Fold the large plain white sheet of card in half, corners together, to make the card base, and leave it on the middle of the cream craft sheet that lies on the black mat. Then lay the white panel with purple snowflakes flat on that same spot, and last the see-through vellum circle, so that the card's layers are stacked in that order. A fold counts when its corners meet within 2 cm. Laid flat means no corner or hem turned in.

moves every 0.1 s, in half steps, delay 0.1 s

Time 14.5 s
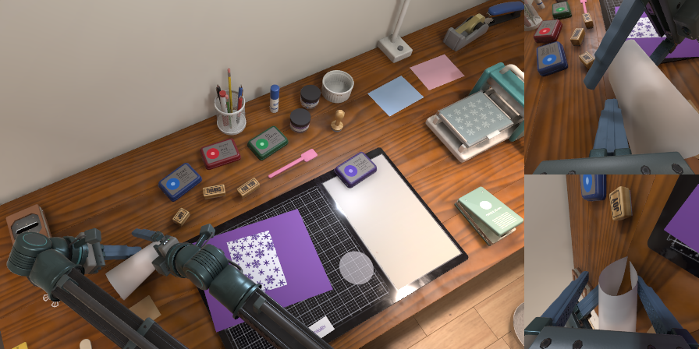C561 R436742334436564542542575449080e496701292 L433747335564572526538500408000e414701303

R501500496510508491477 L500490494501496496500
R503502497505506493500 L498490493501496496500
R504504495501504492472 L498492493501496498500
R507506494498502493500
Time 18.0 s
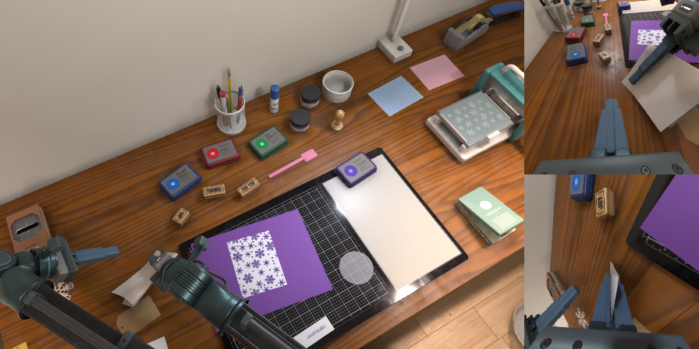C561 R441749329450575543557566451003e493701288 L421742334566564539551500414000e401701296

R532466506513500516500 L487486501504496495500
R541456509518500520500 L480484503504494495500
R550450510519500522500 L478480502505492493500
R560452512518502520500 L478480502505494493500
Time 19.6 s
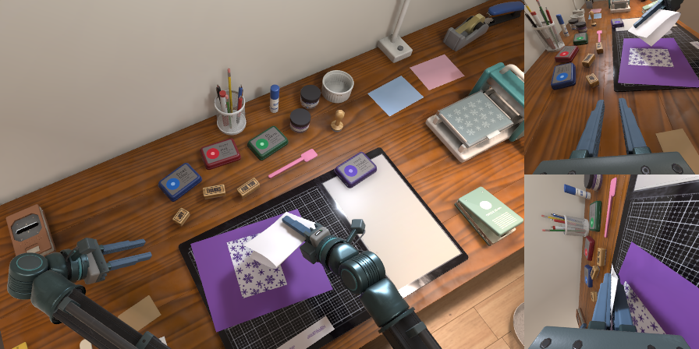C561 R525736350449554567533584457003e571702287 L444738333571558540549500413034e423702294

R641498534500512500500 L599498493499512502500
R639498534500512500500 L596498494499510502509
R642498532500512500500 L596500494499508502500
R640498532500512500500 L595500493499508502508
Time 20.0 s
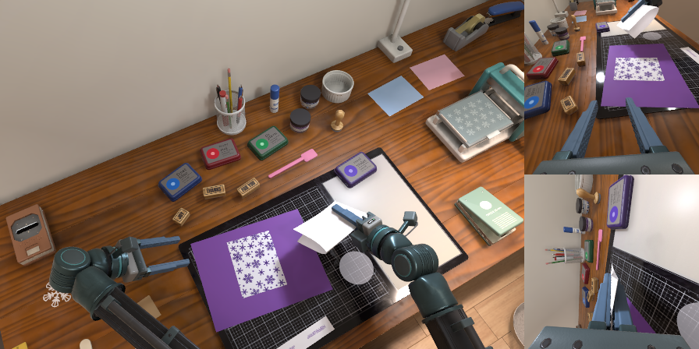C561 R559736359456554571528584454003e593702290 L467739332574559533541500409051e441702295

R639498534501512498500 L596498494499508502500
R634500531499512497500 L596498494499508502509
R605508523495510496500 L596498494499508502500
R572516514491508496500 L597500492499508502508
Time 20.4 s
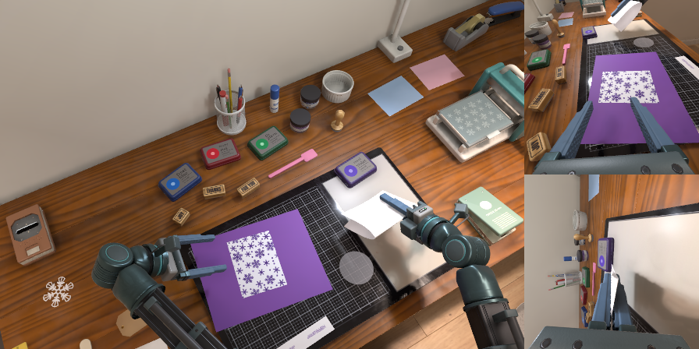C561 R583736364461555574526583451003e610702294 L485739331575560529536500407068e459702295

R536526505486504492500 L595500493499508502500
R513532499482502491500 L590498494499508502504
R503534497480502490500 L573498494499506502500
R502530494480500490500 L552498494500504500500
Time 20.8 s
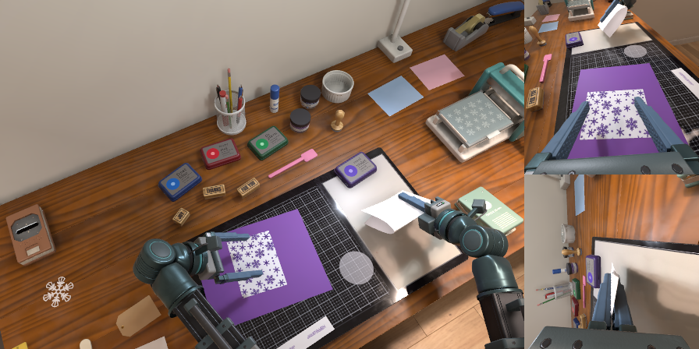C561 R590742366466565568528576442003e612702299 L504740330575561524531500405080e475702295

R501522496486500492500 L525496497500502500500
R501516496489500494500
hold
hold
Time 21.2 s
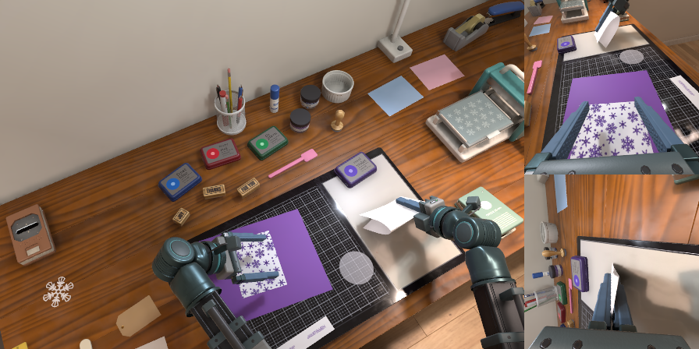C561 R590747365470573562532569435003e611701302 L509740330576561523529500404080e477701295

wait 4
R501498498
hold
hold
R499494502502500501528
R499490504504500501540
R496484505507500505540
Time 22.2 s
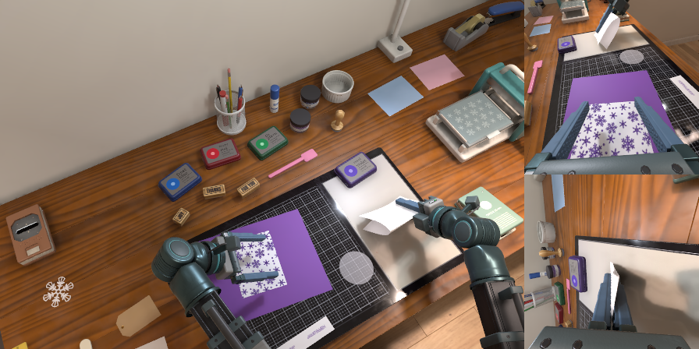C561 R590747366470572562532569435003e610701302 L509740330576561523530500404080e477701295

R495480509511500506540
R496478511512500507540
R496476511513500505540
R495476509512500507540
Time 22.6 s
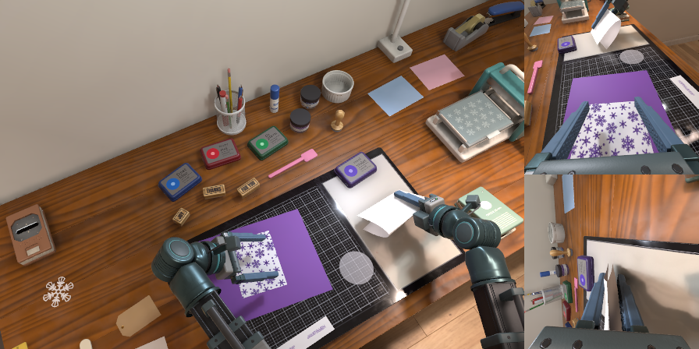C561 R589743368467567567529575440034e611701301 L509740330576561523530500404080e477701295

R495478509511500506539
R499482504507500503500
R505488493506500502500
R513494477
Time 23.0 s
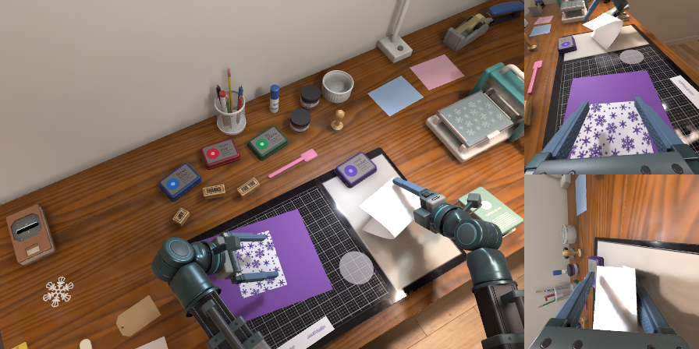C561 R588740369465561571527579445074e611701300 L509740330576561523530500404080e477701295

R519498462
R525498450499502502500
R529498445499504504500
R533498442497506507500
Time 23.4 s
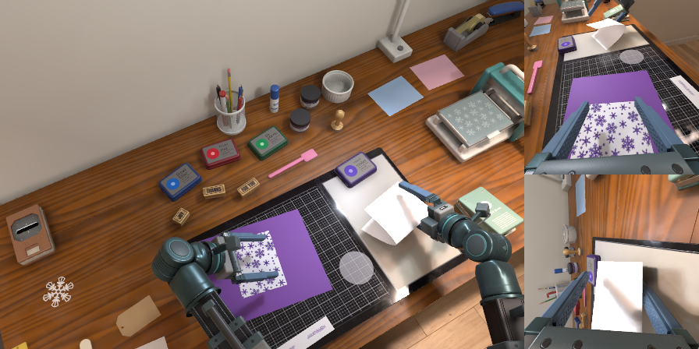C561 R592739361465561571526580445080e615701290 L509740330576561523530500404080e477701295

R535498443493508512500
R533498448491512518500
R532496454490514522500
R530494460487512527500
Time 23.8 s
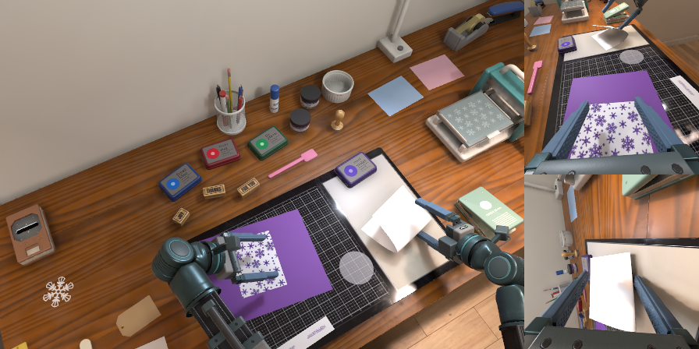C561 R599739350464560571513579440080e621701280 L509740330576561523530500404080e477701295

R529490468489508528500
R520490480493506525500
R511490487495502518500
R504494495496500509500
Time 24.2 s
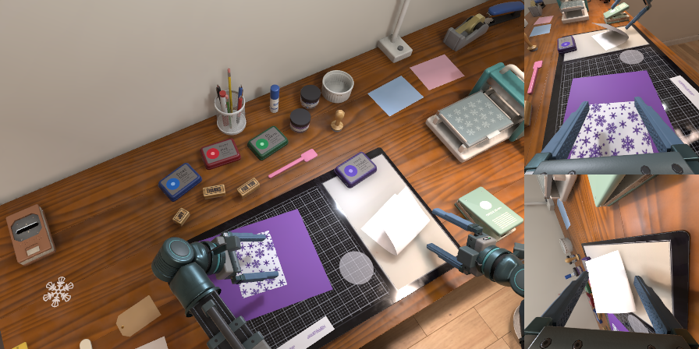C561 R604738344457558569495575434080e628701277 L509740329576561523530500404080e477701295

R503496499
hold
hold
hold
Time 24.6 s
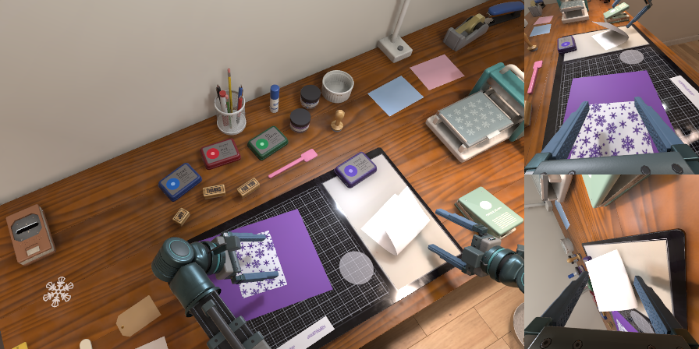C561 R604738344455557568493574433080e629701277 L509740330576561523530500404080e477701295

R501498498
hold
R501496498499502502500
R499494497496504509500
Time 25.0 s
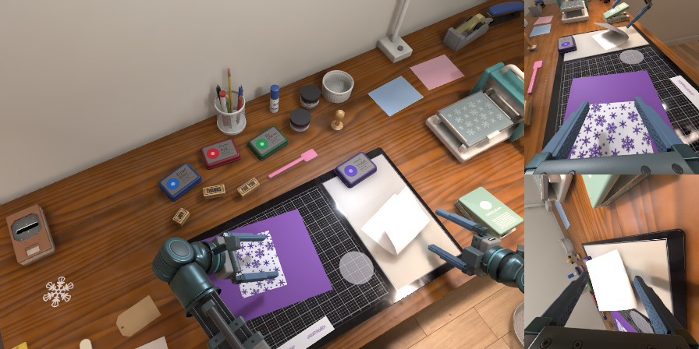C561 R604738344455557569493574433080e629701277 L509740330576561523530500404080e477701295

R498490499493510519497
R496484500488516532500
R492478499484520543500
R493478497477522549500
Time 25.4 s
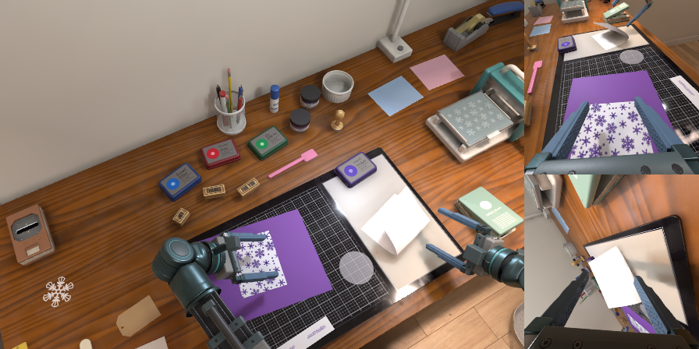C561 R603735344451553569471564429080e630701277 L509740329576561523530500404080e477701295

R492484499473522548500
R487498499467522543496
R483514500461522536494
R481524499454524530500
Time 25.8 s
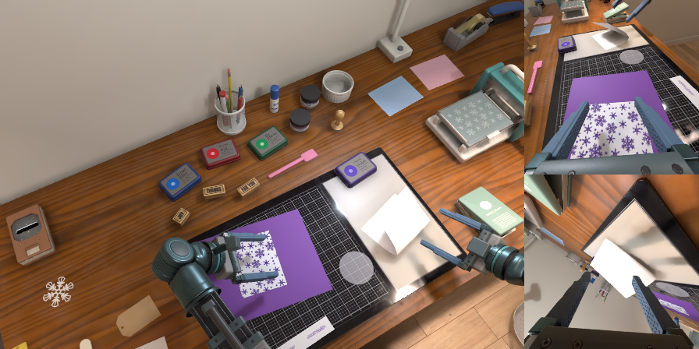C561 R601735344445553565443533425071e631701279 L509740329576561523530500404080e477701295

R481532499454524525500
R483538500456520515500
R486544503461516502500
R490544503469510491500
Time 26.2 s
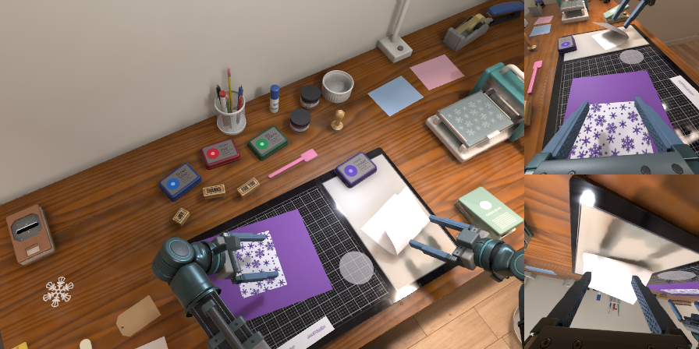C561 R597743344448566554429502429071e627701286 L509740329576561523530500404080e477701295

R495540502479504483500
R497528501484500485500
R500516500490500492500
R501508498495500496500
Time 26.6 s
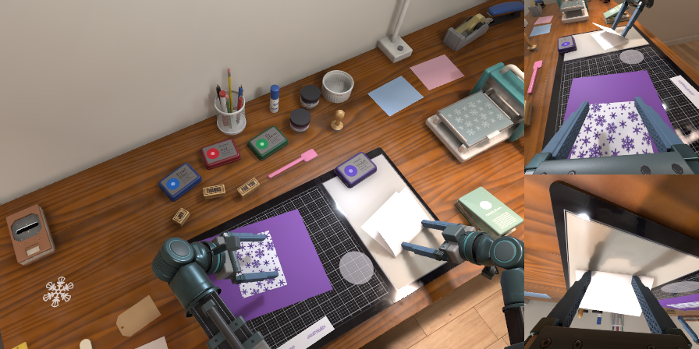C561 R596749345455576547428500431071e623701291 L509740329576561523530500404080e477701295

R501504498499500497497
hold
L500500500
R501504498499498497496
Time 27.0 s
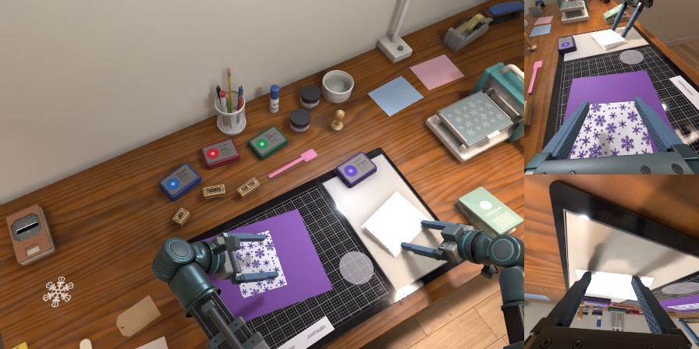C561 R596749345455576546428500431070e623701292 L509740329576561523530500404080e477701295

hold
hold
R503504499499500497500
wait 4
R503496499502498501500
R503486499507498505500
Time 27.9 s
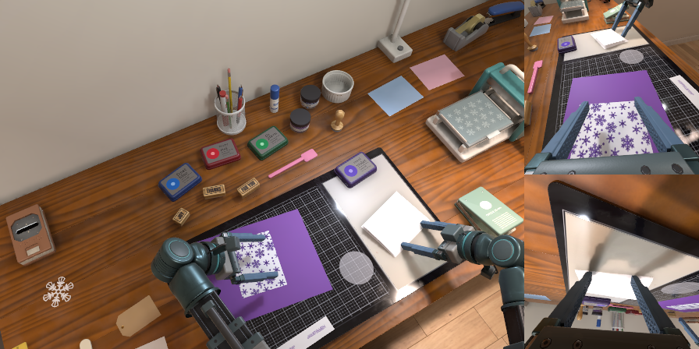C561 R596749345455576546428500431068e623701291 L509740329576561523530500404080e477701295

R498470499512500513500
R491456496516500521500
R476444495516500532500 L501496498
R460436493511498538495
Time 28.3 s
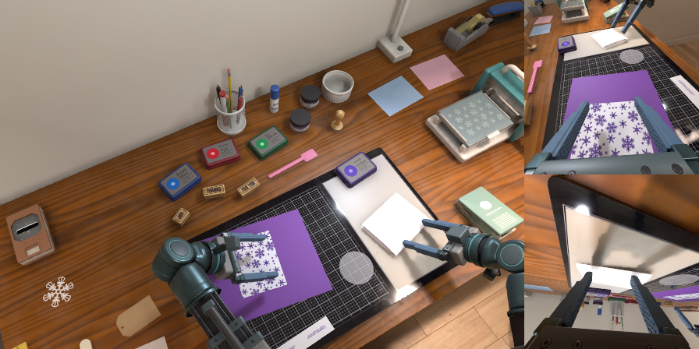C561 R594741344444564553429496430067e626701287 L509740329576561523530500404080e477701295

R446440490501496541500
R434452488489494541489
R423470488476492536500
R413486486465490530484
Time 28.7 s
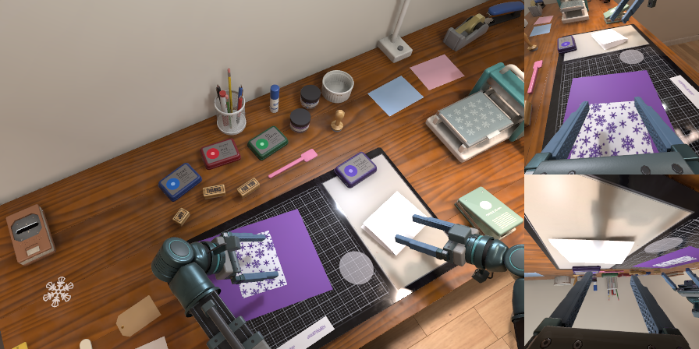C561 R582733343428550549434475429062e624701289 L509740329576561523530500404080e477701295

R411496486459488523500
R412498484458488520494
R412496484458488516500
R412496484456488513494
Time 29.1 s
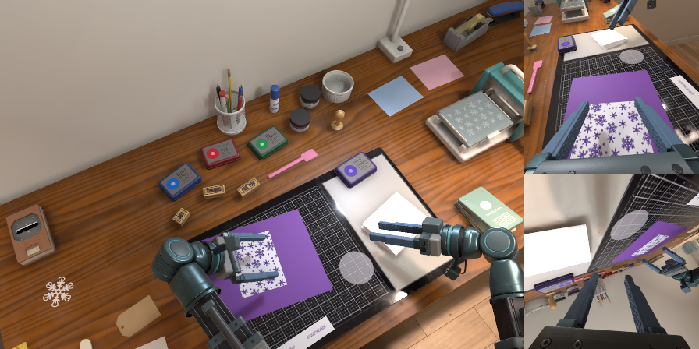C561 R563732340417549529446445436045e614701299 L509740330576561523530500404080e477701295

R411498486453488510500
R413498486453488506495
R416500485454488502500
R420502485458490499496
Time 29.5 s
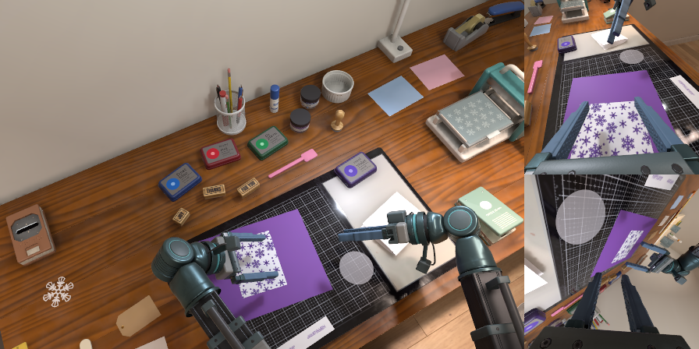C561 R544732337413549504455423455034e600701311 L509740330576561523530500404080e477701295

R428510488462492492500
R436520488469492486497
R442524489473494481500
R446526490476496480500
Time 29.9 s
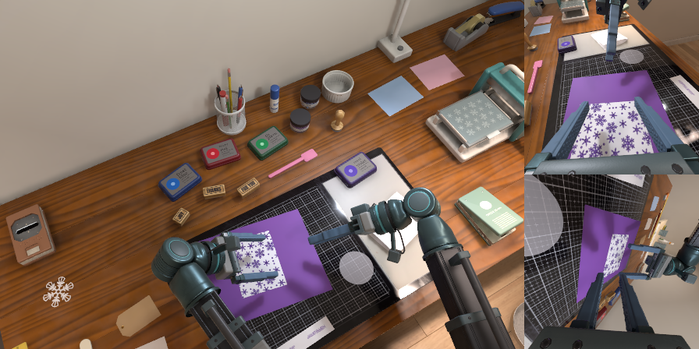C561 R529736334417554486450417473027e585701320 L509740330576561523530500404080e477701295

R458520493483496483500
R472512494490498488500
R489504496494498493500
R497500497499500497497
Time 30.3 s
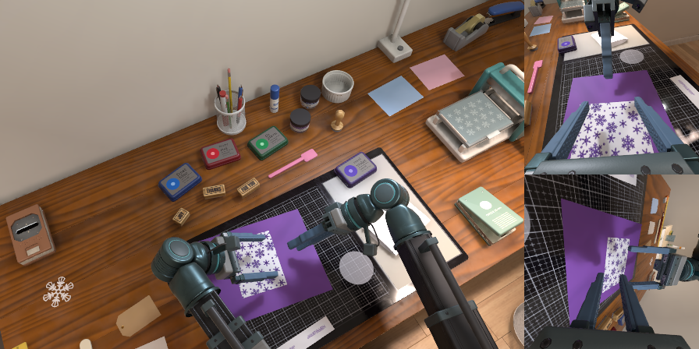C561 R521740333424561477442421482027e576701324 L509740330576561523530500404080e477701295

R501498498500500500497
R501496498500500500497
R503496499500500500497
hold
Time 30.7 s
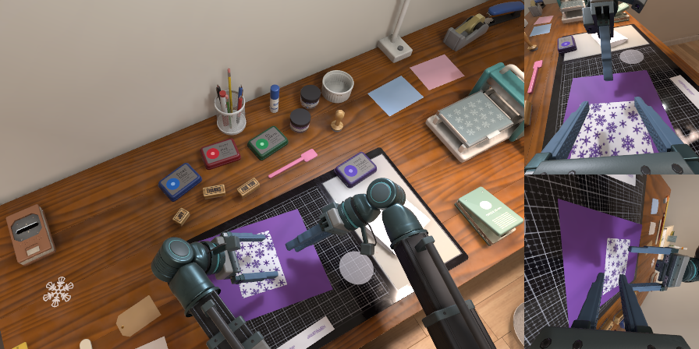C561 R521740333424561477441421482024e576701324 L509740330576561523530500404080e477701295

hold
hold
R489508496502500494500 L500506500499502504500
R478520491505500487500 L499514502498502510500
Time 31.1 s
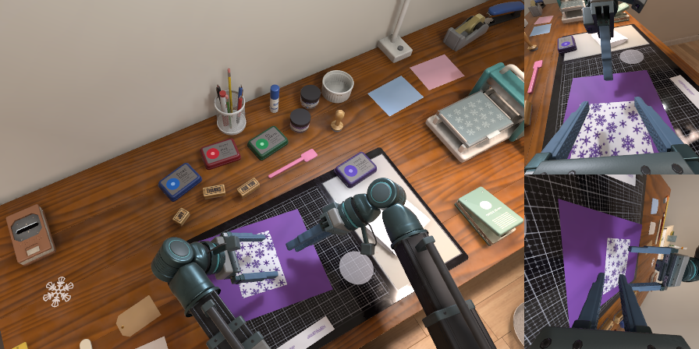C561 R519741333426564477439423481024e575701324 L509741330575563522529500404080e477701295

R472526489506500483500 L497526503495502518500
R476524491506502485500 L496532505494502521500
R487514495504502491500 L499530504494502521500
L499524502495500518500
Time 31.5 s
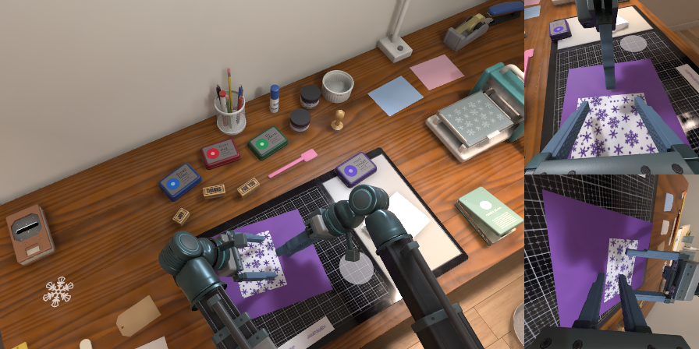C561 R515746331432570480433429479024e567701321 L508747331567572519528500404080e481701298

L503516499498500512500
R501496498 L501508498499500508500
L501502498499500504500
hold
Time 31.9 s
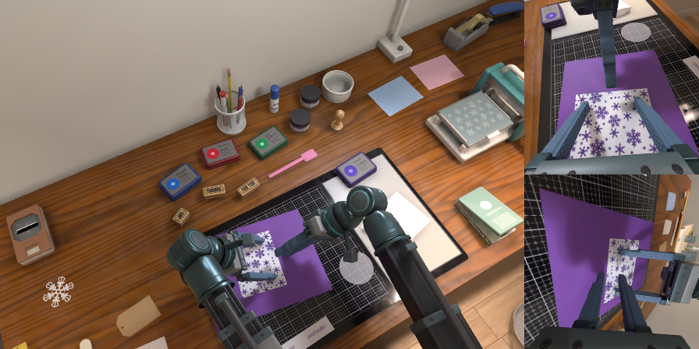C561 R515746331432570480433429479024e567701321 L508749331562576518528500404080e483701298

hold
hold
hold
R502498501
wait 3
L501500498499500502490
L501500498499500502490
L501500498499500502490
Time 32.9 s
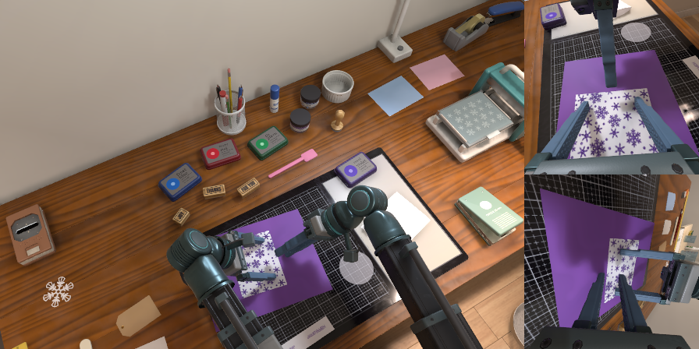C561 R515746332432570480433429479024e567701321 L508749331562576519528501404080e483701298

hold
L501500498499500502494
hold
hold
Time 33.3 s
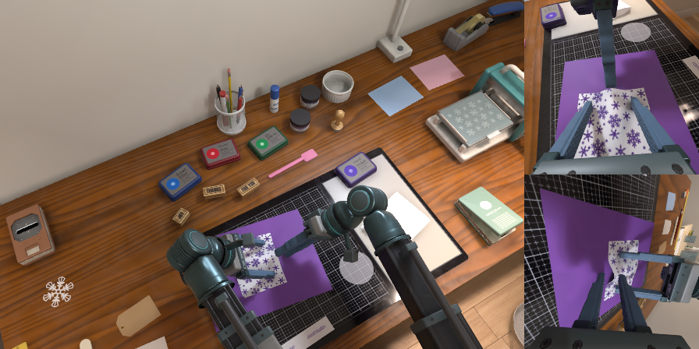C561 R515746332432570480433429479024e567701321 L508749331562576519528501404068e483701298

hold
R496498499
R493498497
R487498495
R483498494
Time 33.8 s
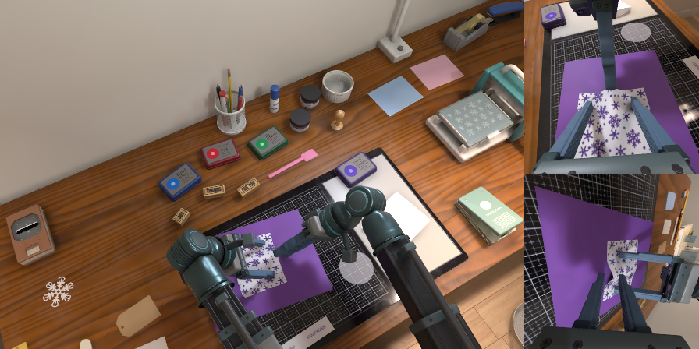C561 R514746331432570480433429479024e566701321 L508749331562576519528501404068e483701298

R481498493
R481498493
R483498494
R487498495500500500491 L501500498499500502505
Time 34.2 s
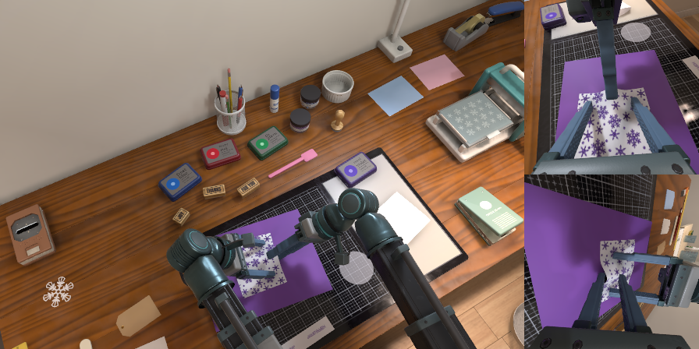C561 R510746330432571480432429479024e562701320 L508749331562576519528501404068e483701298

L501498498498500499500
R498496499499500502483 L501494498500500496511
R503496499 L497488497502500494500
R504496500499500502492 L491482496504498491512
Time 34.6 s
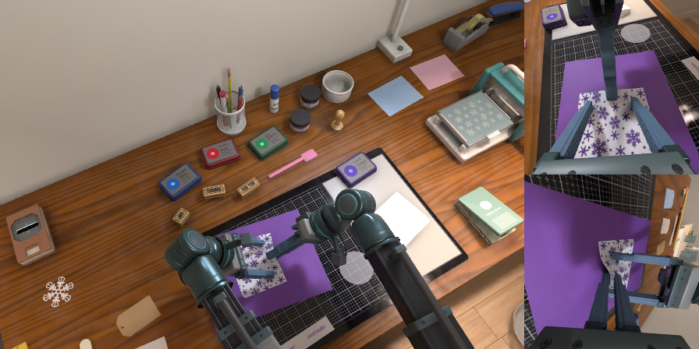C561 R509746330432570480433429480005e562701320 L507748331564574519528500404078e482701298

R508496501 L474476490503494486500
R510494502499500502500 L454472485504492484500
R509486499498500506500 L443468481506490483500
R508478501498500512500 L439466481506490483500
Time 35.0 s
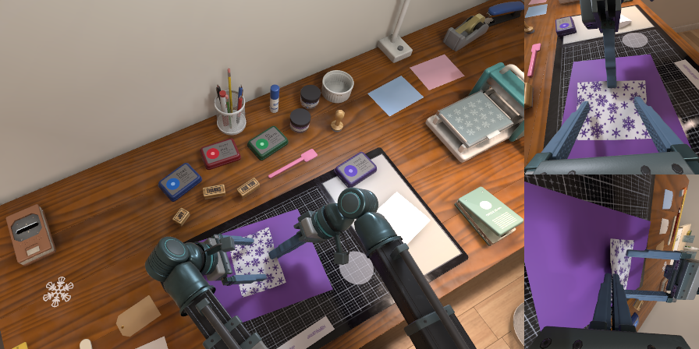C561 R510745330430569479434427480002e564701321 L499743328571566525533500406080e471701293

R508466501495500518500 L437466480506490483500
R509456499493500523500 L435466480506488483500
R509452499493500525500 L439466479508488484500
R506450500493500525500 L441466480508488484500
